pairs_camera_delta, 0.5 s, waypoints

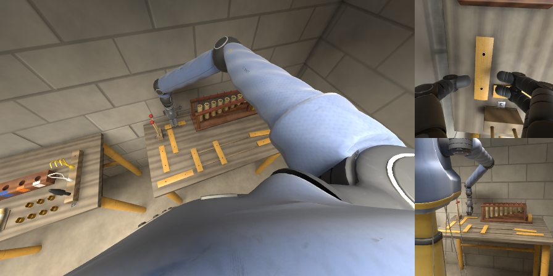R -266 -127 1106, -1 48 88, 34 83 -44, 48, tips 0 -37 163, 15 34 161, -15 34 161. Base. Head -16 58. Camera 928, 0 -52 -85

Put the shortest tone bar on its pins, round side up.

position x=-2 y=+3 z=+14 rotation rx=+1.1 ry=-0.2 rz=+0.5 grip=+2 thumb thumb_x=+0 thumb_y=+0 thumb_z=-3 index index_x=+0 index_y=+1 index_z=+0 middle middle_x=+0 middle_y=+1 middle_z=+0 | base forward=+0 left=+0 turn_left=+0.0
